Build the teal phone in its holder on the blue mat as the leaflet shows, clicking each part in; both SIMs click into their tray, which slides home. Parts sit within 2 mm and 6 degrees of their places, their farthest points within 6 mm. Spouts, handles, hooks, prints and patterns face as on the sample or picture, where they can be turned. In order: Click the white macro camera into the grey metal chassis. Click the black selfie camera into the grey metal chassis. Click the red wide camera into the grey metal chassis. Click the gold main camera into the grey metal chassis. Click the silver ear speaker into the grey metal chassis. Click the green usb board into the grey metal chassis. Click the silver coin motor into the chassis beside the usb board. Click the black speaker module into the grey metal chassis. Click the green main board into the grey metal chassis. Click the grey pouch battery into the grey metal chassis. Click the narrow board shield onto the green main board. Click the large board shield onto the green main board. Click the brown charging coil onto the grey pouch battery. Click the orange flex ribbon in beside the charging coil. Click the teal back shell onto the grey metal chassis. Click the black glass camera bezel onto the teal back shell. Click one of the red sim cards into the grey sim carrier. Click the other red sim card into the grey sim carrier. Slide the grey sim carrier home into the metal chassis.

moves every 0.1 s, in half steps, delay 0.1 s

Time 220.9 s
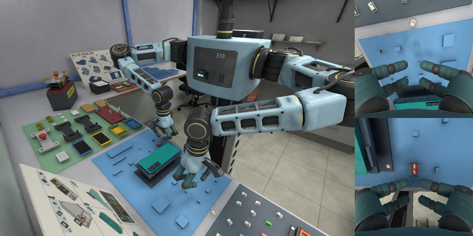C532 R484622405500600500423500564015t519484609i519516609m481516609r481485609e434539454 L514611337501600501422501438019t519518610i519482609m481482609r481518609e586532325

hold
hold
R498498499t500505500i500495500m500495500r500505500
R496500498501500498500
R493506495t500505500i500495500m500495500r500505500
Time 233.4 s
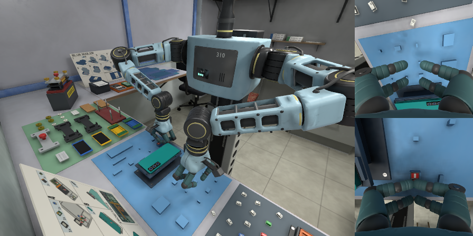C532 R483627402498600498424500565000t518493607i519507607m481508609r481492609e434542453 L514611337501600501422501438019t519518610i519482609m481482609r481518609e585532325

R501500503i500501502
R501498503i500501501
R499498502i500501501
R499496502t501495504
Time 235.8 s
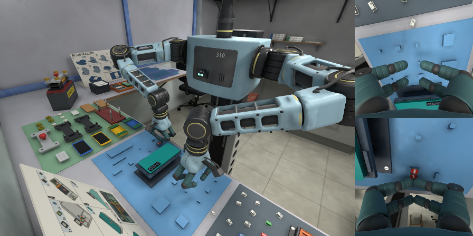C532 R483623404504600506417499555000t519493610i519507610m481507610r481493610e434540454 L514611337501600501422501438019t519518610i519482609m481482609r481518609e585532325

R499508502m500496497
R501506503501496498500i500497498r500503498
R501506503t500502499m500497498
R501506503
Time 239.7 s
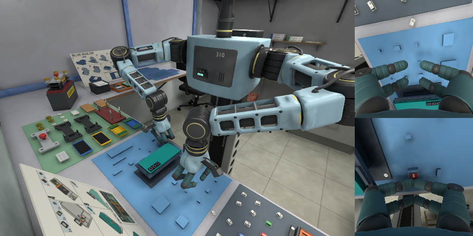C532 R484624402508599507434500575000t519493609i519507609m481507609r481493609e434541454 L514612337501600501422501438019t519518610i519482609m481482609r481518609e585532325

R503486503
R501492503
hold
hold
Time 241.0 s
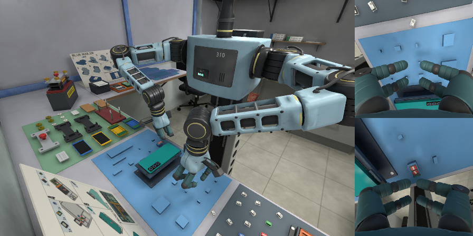C532 R485617402517598507461500592008t519488609i519512609m481512609r481488609e433540456 L514611337501600501422501438019t519518610i519482609m481482609r481518609e585532325

R506494487502614470500
R504496486498614471500
R501500487493612471500
R498510490492602474500
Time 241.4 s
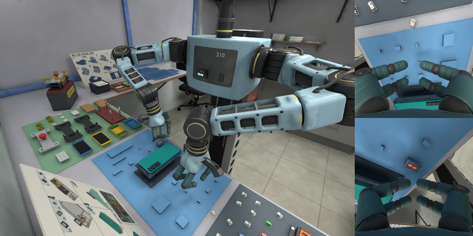C532 R487616398534593488531501595008t519488609i519512609m481512609r481488609e432542469 L514611337501600501422501438019t519518610i519482609m481482609r481518609e585532325

R498518495490588478500
R499522497491562485500
R500520500493538490500
R502516501495518496500
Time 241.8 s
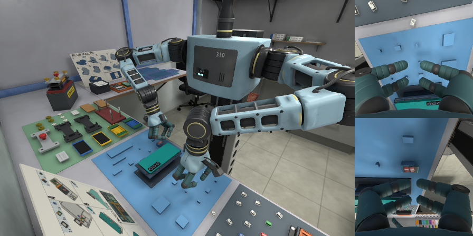C532 R486619397535589470565500576008t519488609i519512609m481512609r481488609e432545476 L514611337501600501422501438019t519518610i519482609m481482609r481518609e585532325

R502512501498508499500
R502508501 L502500501
hold
R502502501
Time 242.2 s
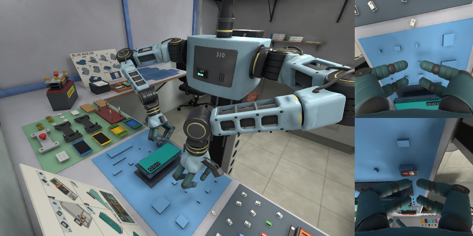C532 R486621397534588468569500572008t519488609i519512609m481512609r481488609e433547478 L514611337501600501422501438019t519518610i519482609m481482609r481518609e585532325

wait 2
R502504501
R504508502
R504510500
R504508500
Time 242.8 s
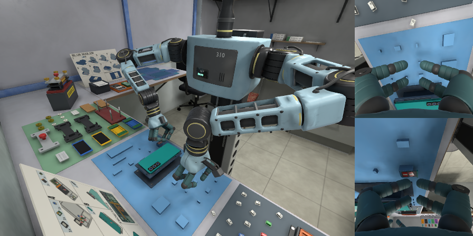C532 R486622397534588468569500572008t519488609i519512609m481512609r481488609e433547478 L514612337501600501422501438019t519518610i519482609m481482609r481518609e585532325

R504506502
R501506503
R501504503e499494493
R502504501e499496493
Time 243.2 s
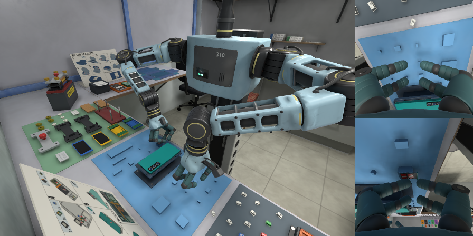C532 R487623397534588468569500572008t519488609i519512609m481512609r481488609e433548477 L514612337501600501422501438019t519518610i519482609m481482609r481518609e585532325

R502502501
R502502501
hold
Rt500500501
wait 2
R502502501
R502504501
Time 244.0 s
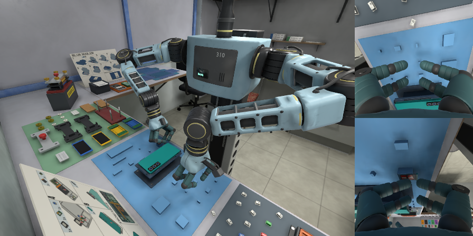C532 R487624397533589468569500572007t519489608i519512609m481512609r481488609e433547476 L514612337501600501422501438019t519518610i519482609m481482609r481518609e585532325

hold
R501504503i500495500m500495500r500505500
R501504503
Ri500495500m500495500r500505500
Ri500501500m500495500r500505500
Rt500501499i500498497m500498498r500501498
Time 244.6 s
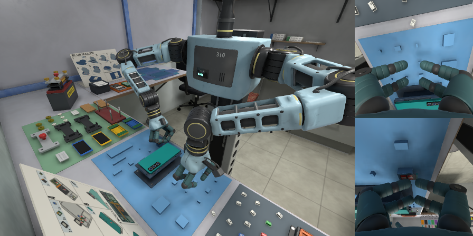C532 R487624397533589468569500572005t519488609i519510610m481508609r481493609e433547476 L514611337501600501422501438019t519518610i519482609m481482609r481518609e585532325

Rt500503498i500495496m500497496r500503496
Rt500504498i500493495m500496495r500505495
hold
Rr500504497
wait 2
R499504502t500506497i500489493m500493495r500507495
Rt500509494i500485488m500489491r500511491
hold
Ri500484488m500489491r500511491
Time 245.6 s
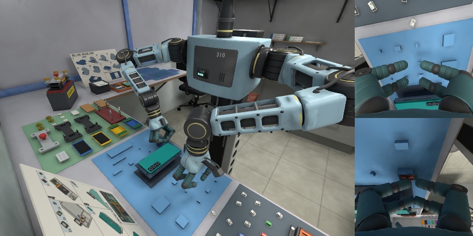C532 R487624396533589468569500572005t519489608i519510609m481505607r481495607e433547476 L514612337501600501422501438019t519518610i519482609m481482609r481518609e585532325

hold
hold
Rt500507495m500488490r500512490
Rt500506497i500490492
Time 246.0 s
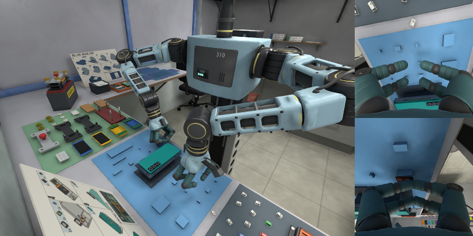C532 R487624397534589468569500572000t519493605i519504605m481505607r481495607e433548476 L514612337501600501422501438019t519518610i519482609m481482609r481518609e585532325

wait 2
Rt500501500i500497498m500496497r500504497
Rt500497502i500504502m500503501r500497501
Rt500493503i500509503m500509502r500491502
Rt500493503i500509502
hold
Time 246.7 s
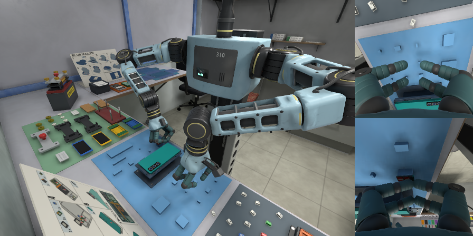C532 R486624397534589468569500572003t519491606i519509608m481510608r481490608e433547476 L514612337501600501422501438019t519518610i519482609m481482609r481518609e585532325

hold
R500500500t500496503i500501500
R500498500500500500500t500495503
R500494500t500495504
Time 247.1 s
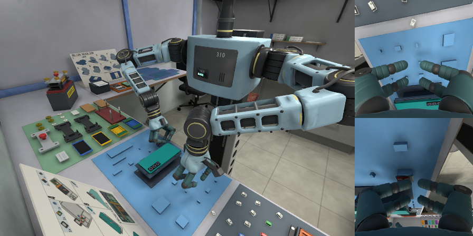C532 R486624397533589468569500572009t519489607i519514609m481514609r481486609e433547476 L514611337501600501422501438019t519518610i519482609m481482609r481518609e585532325

R499490502t500495504
R500490500501504507500
R501494498505508518500
R502498495506514527500t500501499
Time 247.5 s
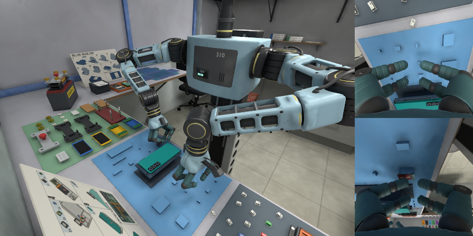C532 R486623397530590468571502571015t519483611i519514609m481514609r481486609e432547476 L514612337501600501422501438019t519518610i519482609m481482609r481518609e585532325

R501502492506514531500t500502498
R501502492504512526500
hold
hold
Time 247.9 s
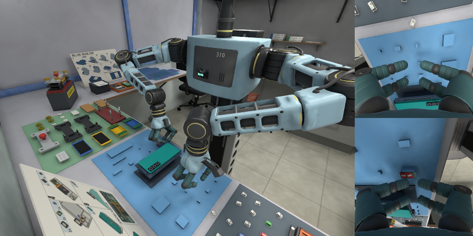C532 R486623395515594469574510566013t519485609i519514609m481514609r481486609e433548470 L514612337501600501422501438019t519518610i519482609m481482609r481518609e585532325

hold
hold
R502502501500502500500
R502504501499504502500
R502506501
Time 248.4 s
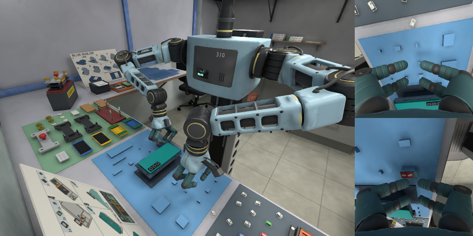C532 R486623395514594469575510565013t519485609i519514609m481514609r481486609e433548469 L514612337501600501422501438019t519518610i519482609m481482609r481518609e585532325

hold
R501504503
R499504502
R500506500
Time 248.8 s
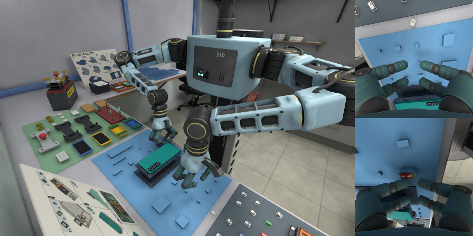C532 R486624395513594469576511565013t519485609i519514609m481514609r481486609e433549469 L514612337501600501422501438019t519518610i519482609m481482609r481518609e585532325

R500506500
hold
R502504501t500504501i500495501m500495500r500505500
R502506501t500504501i500495500
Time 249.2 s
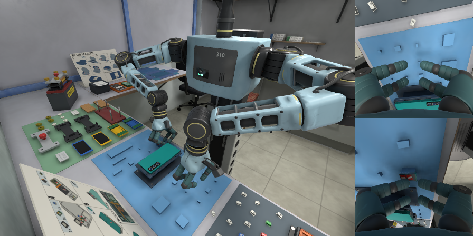C532 R485625395512594469576511564012t519486608i519514609m481514609r481486609e433549469 L514612337501600501422501438019t519518610i519482609m481482609r481518609e585532325

Rt500504501i500495500m500495500r500505500
Rt500499501i500501500m500495500r500505500
R502508501m500495500r500505500
Rt500500501i500499499m500500499r500500499
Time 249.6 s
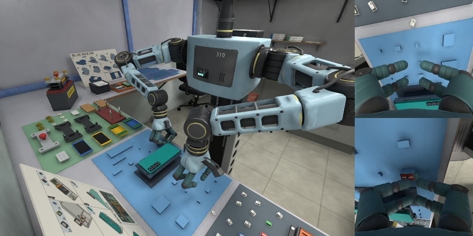C532 R485625395512594469575512565007t518488608i519512609m481508609r481492609e433549468 L514612337501600501422501438019t519518610i519482609m481482609r481518609e585532325

Rt500502500i500496498m500499498r500501498
Rt500503499i500493496m500496496r500504496
Rt500504499i500493496m500495496r500505496
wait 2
R502510501t500505497i500491494m500494495r500506495
R502514501t500506497i500490494m500493495r500507495
hold
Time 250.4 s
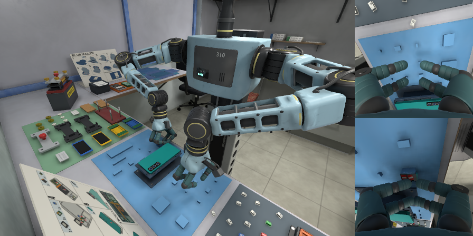C532 R485625395512594469575512565006t518489608i519511608m481506607r481494607e433550468 L514612337501600501422501438019t519518610i519482609m481482609r481518609e585532325

hold
Rt500506497i500490494
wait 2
R502514501t500509495i500486491m500490492r500510492
R502516501i500485490m500489491r500511491
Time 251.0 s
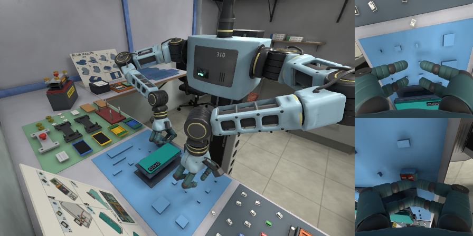C532 R486625395511594469575512565006t518489607i519511607m481505607r481495607e433550468 L514612337501600501422501438019t519518610i519482609m481482609r481518609e585532325

hold
R502516501
hold
hold
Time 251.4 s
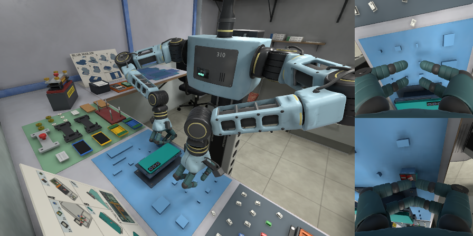C532 R486625395511595469575512565005t518489607i519510607m481505607r481495607e433550468 L514611337501600501422501438019t519518610i519482609m481482609r481518609e585532325

hold
R502512501t500508496i500488492m500491493r500509493
R501510503t500504499i500494497m500498497r500502497
R499506502t500499502i500501501m500506501r500494501
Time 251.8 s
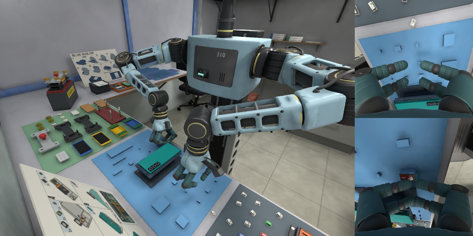C532 R486625395511595469575512565005t518489607i519510607m481506607r481495607e433550467 L514612337501600501422501438019t519518610i519482609m481482609r481518609e585532325

R499504502t500497502i500504502m500509502r500491502
R501500503t500496503i500505503
R500498504t500495504i500505503
R500496504m500502501r500498501
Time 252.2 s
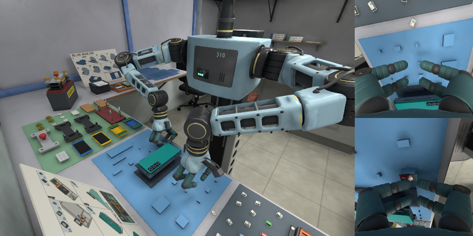C532 R486625395512594469575512565009t518488607i519513609m481513608r481487608e433550468 L514612337501600501422501438019t519518610i519482609m481482609r481518609e585532325

R500494504t500496503i500501500
R499494502t500496503
R499492502i500499499e498490499
R499488502
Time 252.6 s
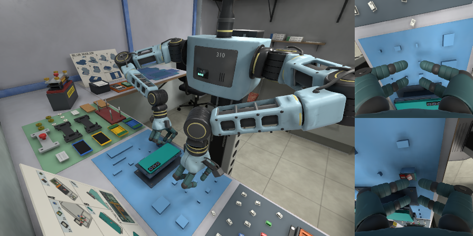C532 R485624395512594469576511564015t518484611i519515609m481514609r481486609e433549469 L514611337501600501422501438019t519518610i519482609m481482609r481518609e585532325

R501486503t500501499
R501488503t500502498
R501490503t500502498
hold
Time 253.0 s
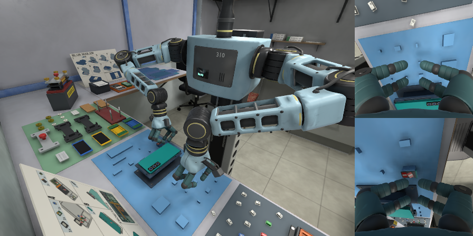C532 R485623395512594469576511564014t518485610i519514609m481514609r481486609e433548469 L514611337501600501422501438019t519518610i519482609m481482609r481518609e585532325

hold
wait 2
R501494503500496500500
R503488503502490501500t500504500i500497500m500497500r500503500
R503476503504476502500t500502499i500498499m500497499r500503499
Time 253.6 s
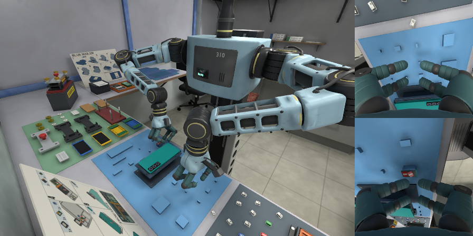C532 R485622395513594469575511565013t518485609i519514609m481514609r481486609e432547469 L514611337501600501422501438019t519518610i519482609m481482609r481518609e585532325

R504470506507460503500t500503500i500497500m500497500r500503500
R505472509510434507500t500501499i500498499m500498499r500502499
R504478511511412509500t500500501i500500501m500500501r500500501
R504488515512394512500t500501499i500498499m500498499r500502499e501470459
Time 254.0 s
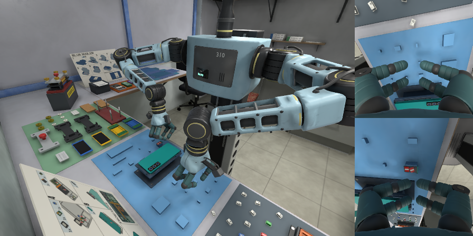C532 R486618396517596477556510582007t518489608i519511608m481511609r481489609e432543467 L514611337501600501422501438019t519518610i519482609m481482609r481518609e585532325

R502496516511386516500t500500501i500500501m500500501r500500501e505474450
R500500520510380517500e505476450
R496502520506378520500t500500501i500500501e507478450
R491502520502376521500
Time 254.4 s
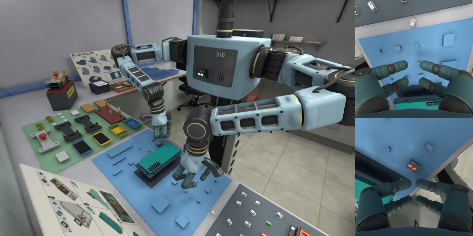C532 R486617399519598492504507600007t518489609i519511609m481511609r481489609e432540462 L514612337501600501422501438019t519518610i519482609m481482609r481518609e585532325

R489502519499378522500
R486502516496382520500
R486506516494388519500
R486512511494404515500
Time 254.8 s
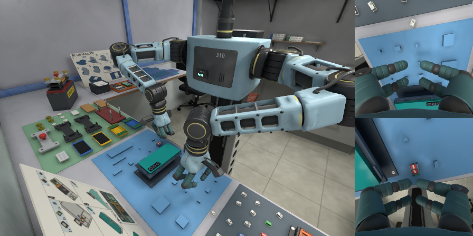C532 R484617402509600503440503580006t518489609i519511609m481511609r481489609e433537456 L514612337501600501422501438019t519518610i519482609m481482609r481518609e585532325

R489520510493424510500
R491522505495450507500
R496520505497472503500
R498516504
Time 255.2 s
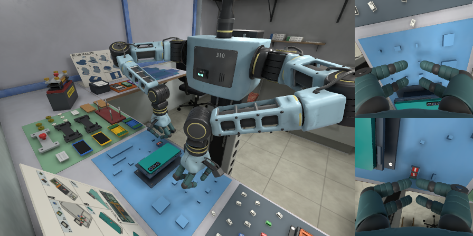C532 R482620403500600501409500541006t518489609i519511609m481511609r481489609e433537455 L514612337501600501422501438019t519518610i519482609m481482609r481518609e585532325

R499512502
hold
R502504501
hold
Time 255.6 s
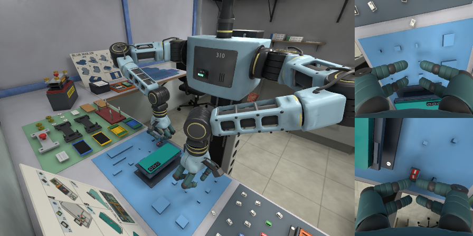C532 R481622403500600501408500538006t518489609i519511609m481511609r481489609e433537455 L514612337501600501422501438019t519518610i519482609m481482609r481518609e585532325

hold
R501500503
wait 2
R502508501
R502514501497500501500e504502491
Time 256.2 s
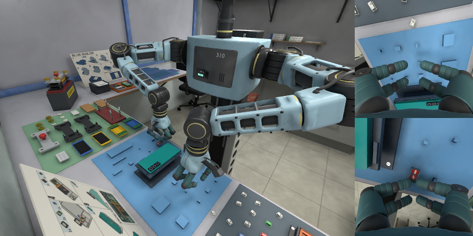C532 R481623404500600501408500539006t518489609i519511609m481511609r481489609e433538455 L514612337501600501422501438019t519518610i519482609m481482609r481518609e585532325

R502520501
R500518500
R502514501
R500510500
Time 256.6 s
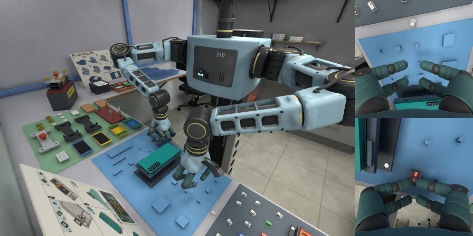C532 R482626403500600500408500539006t518489609i519511609m481511609r481489609e434538454 L514612337501600501422501438019t519518610i519482609m481482609r481518609e585532325

hold
hold
hold
hold
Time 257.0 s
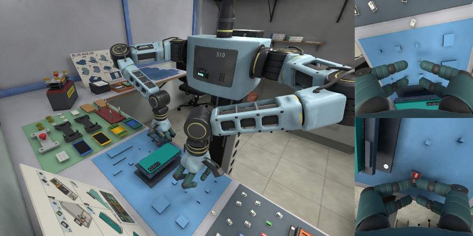C532 R482626403500600499408500539006t518489609i519511609m481511609r481489609e434539453 L514612337501600501422501438019t519518610i519482609m481482609r481518609e585532325

hold
hold
Rt501505501i500495501m500495500r500505500
Ri500495500
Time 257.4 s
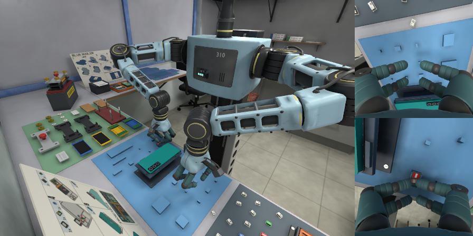C532 R482626403500600499408500539003t519490609i519510609m481510610r481490610e434539453 L514612337501600501422501438019t519518610i519482609m481482609r481518609e585532325

R501502503t500499500i500495500m500495499r500505499
Rt499501499i500498498m500499499r500501499
Rt499502498i500497497m500499498r500501498
Ri500498498
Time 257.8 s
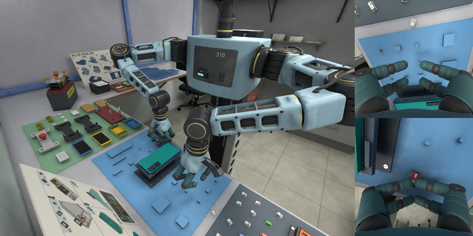C532 R481626403500600499408500539002t518491609i519509609m481507609r481493609e434539454 L514612337501600501422501438019t519518610i519482609m481482609r481518609e585532325

hold
Rt500502499
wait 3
R499502502
hold
R498500499
hold
R496500498
hold
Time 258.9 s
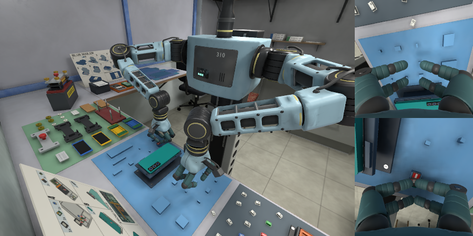C532 R482626403500600499408500538002t518491609i519509609m481507608r481493608e434539453 L514611337501600501422501438019t519518610i519482609m481482609r481518609e585532325

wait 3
R499500502
R501500503
R501498503
hold
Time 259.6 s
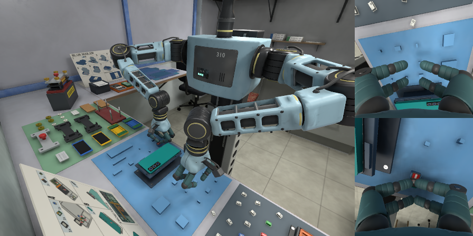C532 R481626403500600499408500538002t518491609i519509609m481507608r481493608e434539453 L514612337501600501422501438019t519518610i519482609m481482609r481518609e585532325

R501496503
R503494503
hold
hold
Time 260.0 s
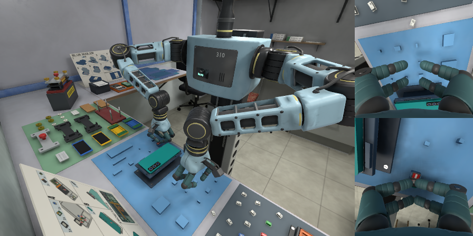C532 R481626403500600500408500539002t518491609i519509609m481507608r481493608e434538454 L514612337501600501422501438019t519518610i519482609m481482609r481518609e585532325

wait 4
R502502501
hold
R502504501
R499504502
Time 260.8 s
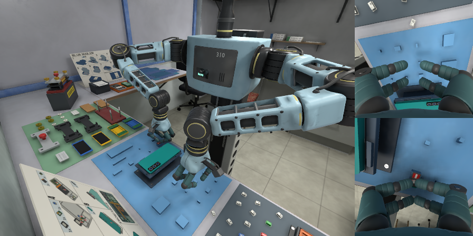C532 R482626403500600500408500539002t518491609i519509609m481507608r481493608e434538453 L514612337501600501422501438019t519518610i519482609m481482609r481518609e585532325

R499504502
hold
hold
R499502502
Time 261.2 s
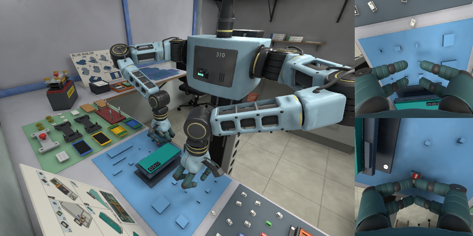C532 R481626403500600499408500539002t518491609i519509609m481507608r481493608e434539453 L514612337501600501422501438019t519518610i519482609m481482609r481518609e585532325

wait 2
R499504502t500503499i499496498m500498499r500502499
Rt500504497i499494496m500496497r500504497
R499506502t500505497i499494496m500495497r500505497
Ri499493496
Ri499493496m500496497r500504497
Ri499493496
Ri499493496
Ri499493496
Ri498493496
Ri498494496
Ri498494496
Ri498493496
R500506500i498493496
R500504500502504501500i498493496
R500504500502510501500i498493496
R501504498500514500500i498493496
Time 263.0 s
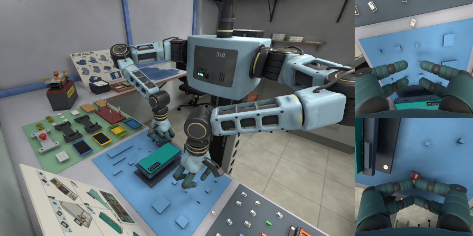C532 R481626403499600499408500539002t518491609i519509609m481506608r481494608e434539453 L514611337501600501422501438019t519518610i519482609m481482609r481518609e585532325

R499504497501518498500i498493496
R499504497501520498500i498493496
R499504497501520498500i498493496
R499504497500518500500i498493496
